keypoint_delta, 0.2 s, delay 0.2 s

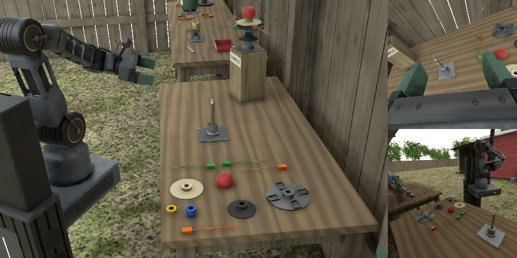R -166 498 1340, 96 26 6, 2 19 -98, 94. Base. Camera 848, -2 48 88, 100 4 0

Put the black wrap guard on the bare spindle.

R514502503502505486497500501
